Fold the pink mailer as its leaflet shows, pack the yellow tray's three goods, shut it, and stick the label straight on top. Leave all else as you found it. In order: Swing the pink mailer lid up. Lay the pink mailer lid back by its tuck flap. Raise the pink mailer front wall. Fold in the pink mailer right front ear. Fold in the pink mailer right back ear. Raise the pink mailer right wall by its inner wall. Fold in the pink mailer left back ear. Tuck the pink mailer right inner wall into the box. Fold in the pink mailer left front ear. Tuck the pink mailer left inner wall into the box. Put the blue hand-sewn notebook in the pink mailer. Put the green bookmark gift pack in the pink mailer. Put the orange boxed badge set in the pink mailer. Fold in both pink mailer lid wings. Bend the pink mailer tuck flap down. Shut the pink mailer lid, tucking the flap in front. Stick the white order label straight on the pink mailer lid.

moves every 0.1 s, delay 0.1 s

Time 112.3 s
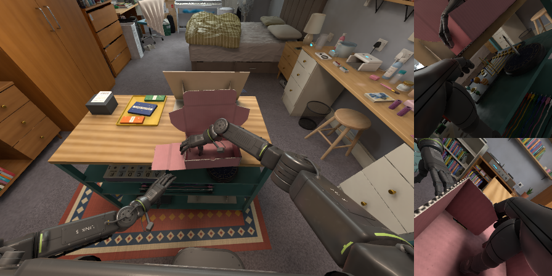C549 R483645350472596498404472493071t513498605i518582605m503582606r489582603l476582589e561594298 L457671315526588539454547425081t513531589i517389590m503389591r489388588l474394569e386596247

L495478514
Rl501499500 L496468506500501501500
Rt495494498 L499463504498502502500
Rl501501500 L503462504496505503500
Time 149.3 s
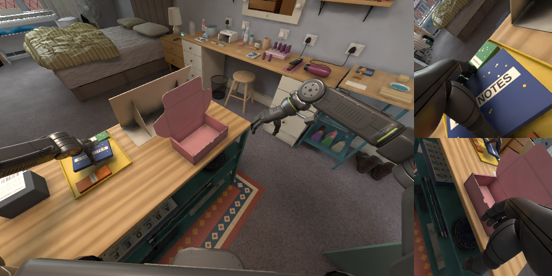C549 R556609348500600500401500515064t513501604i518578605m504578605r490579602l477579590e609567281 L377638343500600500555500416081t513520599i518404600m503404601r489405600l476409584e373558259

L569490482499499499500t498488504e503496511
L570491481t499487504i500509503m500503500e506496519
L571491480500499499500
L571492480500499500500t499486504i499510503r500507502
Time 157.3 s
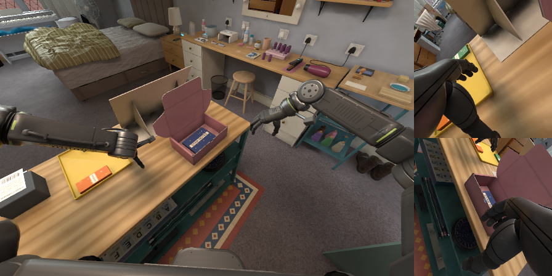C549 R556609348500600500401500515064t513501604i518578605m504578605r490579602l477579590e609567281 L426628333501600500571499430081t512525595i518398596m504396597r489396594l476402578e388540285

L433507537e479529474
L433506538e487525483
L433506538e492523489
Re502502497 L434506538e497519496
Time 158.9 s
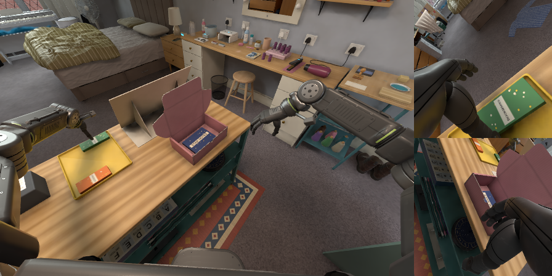C549 R556609348500600500401500515064t513501604i518578605m504578605r490579602l477579590e609567281 L356634373500600500570500429081t512525595i518398596m504396597r489396594l476402578e391565289

L498509503t500496502i500504503m499505503r500505503l500504504
L498516503t500490506i500509506m499510507r500510507l500509507
L497521503t500488507i500511508m500512508r500512508l500510508
L497522503i500512507m500512506r500512506l500511507
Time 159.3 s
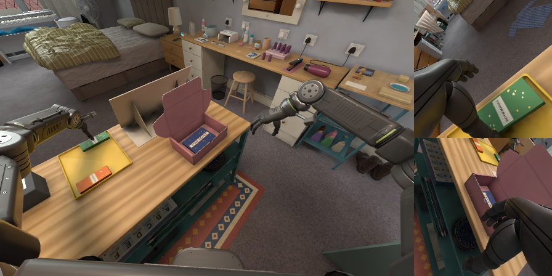C549 R556609348500600500401500515064t513501604i518578605m504578605r490579602l477579590e609567281 L356636373500600500570500429081t512521598i518401598m503400599r489400596l476407582e392566290

L497521502t500494503i500512505m500513503r500513503l500505503
L497520502t500492503i500512503m500512501r500512501l500505502
L497517502t500489502i500507501m500505500r500505500l500503501
L497515502t500493502i500504500m500504500r500503500l500502501
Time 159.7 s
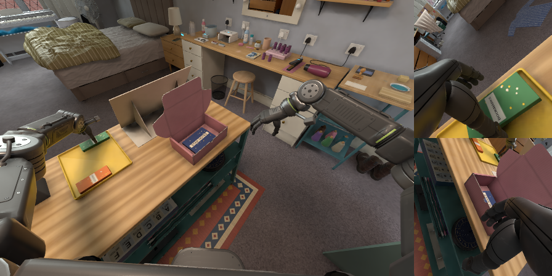C549 R556609348500600500401500515064t513501604i518578605m504578605r490579602l477579590e609567281 L356642373500600500570500429081t512511603i518416606m503416605r489416602l477417588e395571291

L498513503t500497500
L497511503
L497510503t500499499
L497509502t500499500m500501500
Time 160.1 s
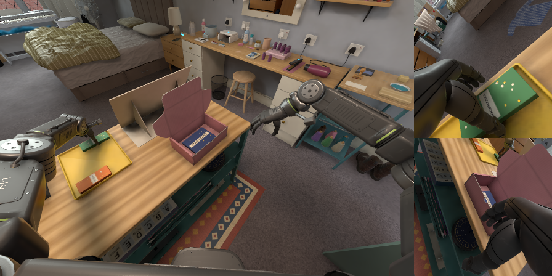C549 R556609348500600500401500515064t513501604i518578605m504578605r490579602l477579590e609567281 L356645373500600500571500429070t512503605i518420606m503420605r489419602l476418589e398575293

L499507500t500489502i500506501m500503500
L502506497t500496501i499500500m500501500
L504504495t500490501i500503501m500502500e484481493
L505503493t501486499i500506500m500503499r500506500l500505502
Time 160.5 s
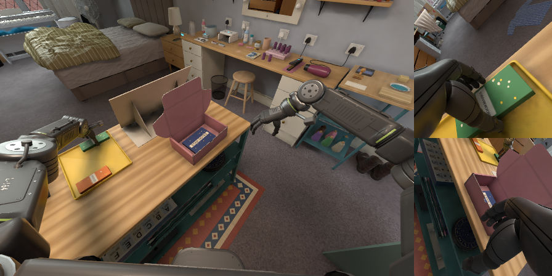C549 R556609348500600500401500515064t513501604i518578605m504578605r490579602l477579590e609567281 L357647373500600500571500429062t512497606i518423606m503422605r489419602l477419589e398575292

L505503492t501484499i500509500m500505499
L506503492t500509498i500497499m500498500r500499500l500499500
L503504496t500513498i500496499m500497500
L500506499t500514498i500496499r500496500
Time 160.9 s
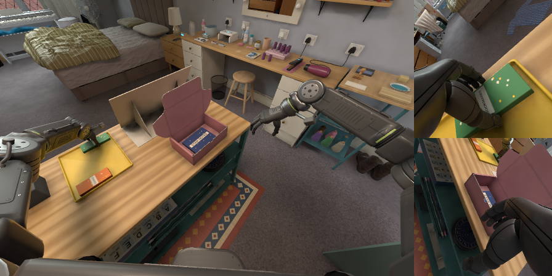C549 R556609348500600500401500515064t513501604i518578605m504578605r490579602l477579590e609567281 L359648370499600501570501429057t513492605i518423606m503422605r489423602l476422591e393570290

L497506502t500506499m500499500
L496507503t500499500i500501500
hold
Li500501500
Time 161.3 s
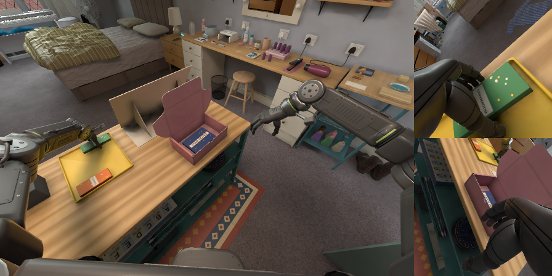C549 R556609348500600500401500515064t513501604i518578605m504578605r490579602l477579590e609567281 L360649370500600500571500429071t513504604i518419605m503420605r489419602l477420590e393571290

Lt500497501
Lr500501500
L497504503t499497501
hold
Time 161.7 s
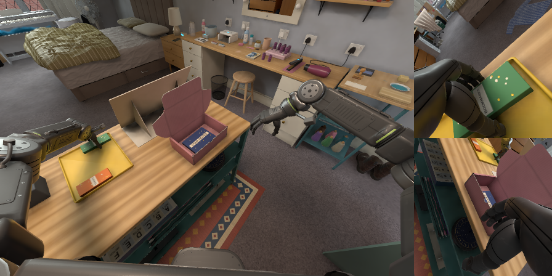C549 R556609348500600500401500515064t513501604i518578605m504578605r490579602l477579590e609567281 L360649370500600500571500429071t513503604i518420605m503420605r489419602l477420590e393571290

Lt499496500
L497502502t499502500i500494500m500495500r500494500l500495497
L497497502t500503500m500494500
L498495501503500503500t500504500
L500495498507500507500m500498500
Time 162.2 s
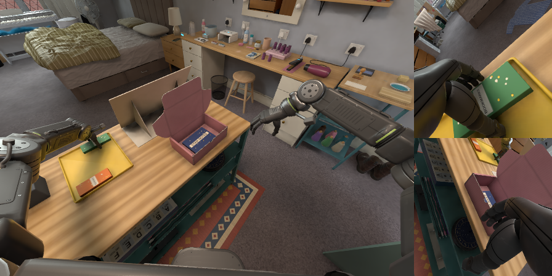C549 R556609348500600500401500515064t513501604i518578605m504578605r490579602l477579590e609567281 L360649370500600500571500429076t512505604i518415605m503416605r489415603l477418589e393571290

L502499497509500509500e485489487
L503504498508500507500
L501507499
L500506500503500502500
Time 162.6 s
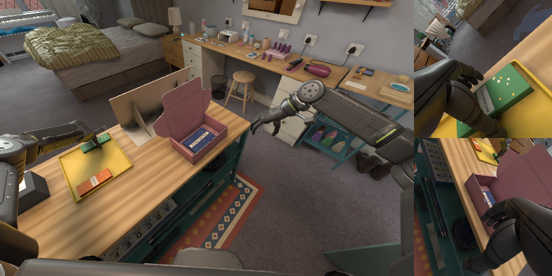C549 R556609348500600500401500515064t513501604i518578605m504578605r490579602l477579590e609567281 L360647369492599508570511430080t513507604i518414605m503414605r489414602l477418589e389568287

hold
hold
hold
hold
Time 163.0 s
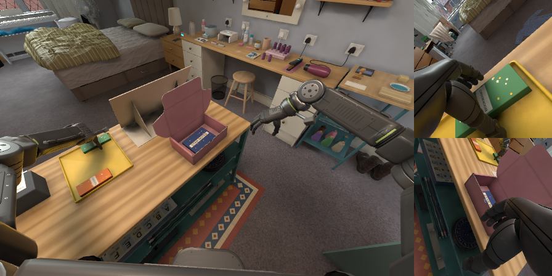C549 R556609348500600500401500515064t513501604i518578605m504578605r490579602l477579590e609567281 L361647369491599510570514430080t512507604i518414605m503414605r489414602l477418589e389568286

Lt501501500i500505500m500506500r500506500
Li500512502m500518500r500516501
Li500517502r500519501
Li500516501m500515500r500517499
Li500515499m500515499r500511499
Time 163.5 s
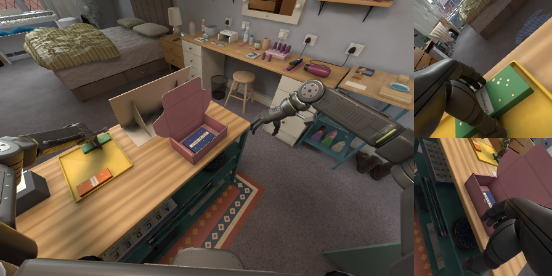C549 R556609348500600500401500515064t513501604i518578605m504578605r490579602l477579590e609567281 L360647369490599510570514430069t512508604i518426607m503425605r489430603l477418589e389568286

Li500516498m500516498
Li500517497m500516497r500502500
L498507500499500499500i499517496m500515497
Li499514496m500514498
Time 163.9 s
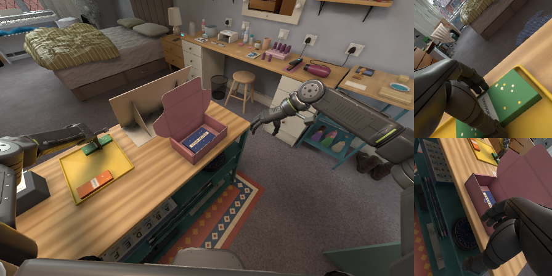C549 R556609348500600500401500515064t513501604i518578605m504578605r490579602l477579590e609567281 L360647369490599511570515430058t513509604i518440605m503437604r489438602l477417588e389568286

Li499509497m500512499
L499506499i500502499m500507501r500499500
Li500495501m501502503
Li501488502m501497503
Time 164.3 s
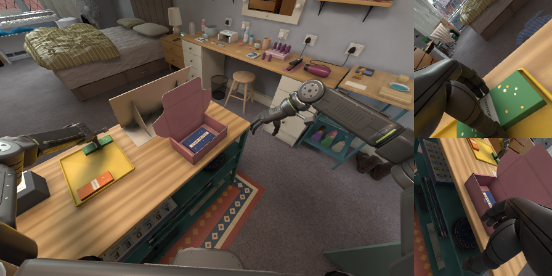C549 R556609348500600500401500515064t513501604i518578605m504578605r490579602l477579590e609567281 L360647370490599511570515430055t513511603i517445604m503443604r489438602l477417588e389568286

Li501485502m502492503
L497508503i500493501m501489502
L494508506i500502500m501486501
L493508507i500506500m499487500
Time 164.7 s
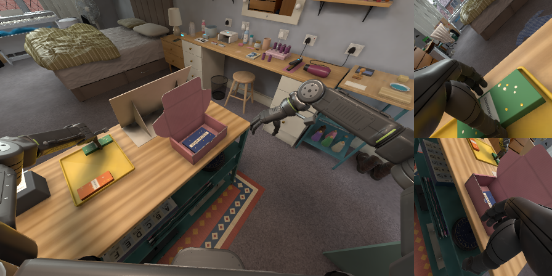C549 R556609348500600500401500515064t513501604i518578605m504578605r490579602l477579590e608567282 L360647370490599511570515430064t513510603i518432606m505435607r489437602l477416588e389568286

Lm499501498
Lm499508499
Lm500509499
hold
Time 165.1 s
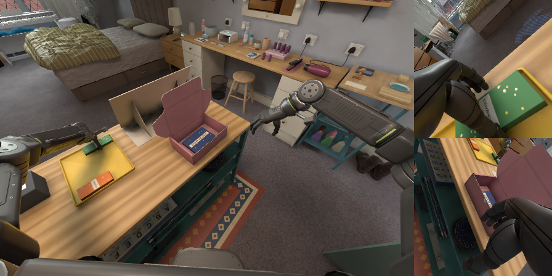C549 R556609348500600500401500515064t513501604i518578605m504578605r490579602l477579590e608567281 L359648370491599510570513430065t512514602i518437606m504434606r489437602l477416588e390569287

L497503502500500500500m500503499
Lm500501500
hold
hold
hold
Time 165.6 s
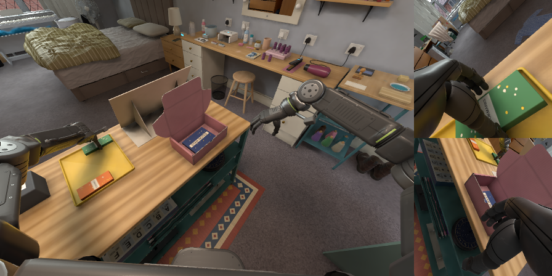C549 R556609348500600500401500515064t513501604i518578605m504578605r490579602l477579590e609567281 L359648370491599510570513430063t512513602i518438606m504437605r489437602l477416588e390569287

L497503503
L497503504500500501500
L494504507
L491504511
L488504513
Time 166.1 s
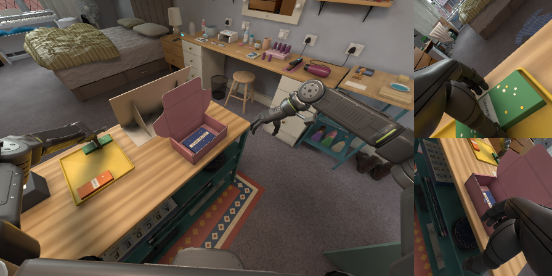C549 R556609348500600500401500515064t513501604i518578605m504578605r490579602l477579590e609567281 L359648371490599510570514430062t512513602i518438606m504437605r489437602l477416588e391569288

L488504514
L490504511
hold
L495502505
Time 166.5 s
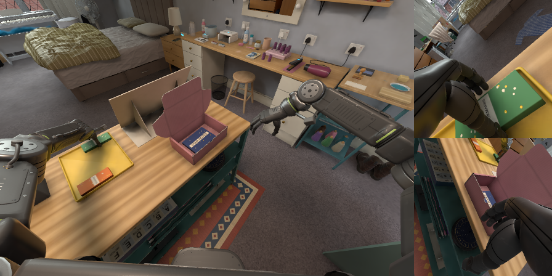C549 R556609348500600500401500515064t513501604i518578605m504578605r490579602l477579590e609567281 L356648374491599510570513430062t512512603i518438606m504437605r489437602l477416588e395573291

L496501504
L496500503
L497499503
L497499502
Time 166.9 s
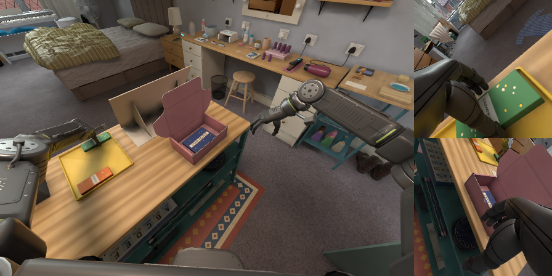C549 R556609348500600500401500515064t513501604i518578605m504578605r490579602l477579590e609567281 L356647374490599510570514430060t512510603i518438606m504437605r489437602l477416588e395573291

L497500502
hold
hold
hold
hold
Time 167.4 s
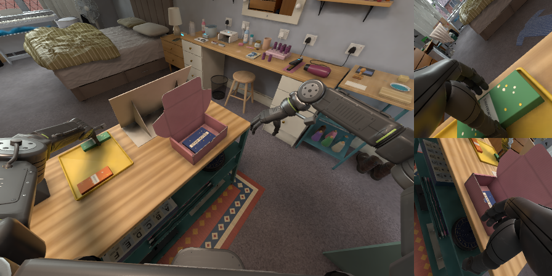C549 R556609348500600500401500515064t513501604i518578605m504578605r490579602l477579590e609567281 L356647374490599510570514430059t513509604i518438606m504437605r489437602l477416588e395572291

R499501499
hold
R498501499
R498501499
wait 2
L499502500
L501501498
L503501496
L504501494
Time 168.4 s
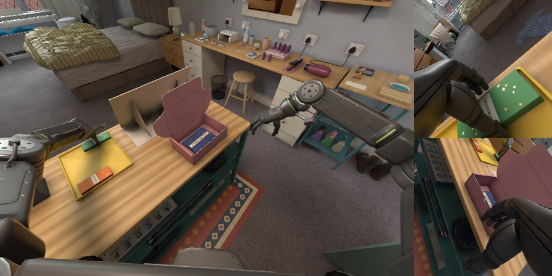C549 R556609348500600500401500515064t513501604i518578605m504578605r490579602l477579590e609567281 L357647374490599510570514430058t513508604i518438606m504437605r489437602l477416588e394572290

L505501494
L505501493
L506502493
L505502493
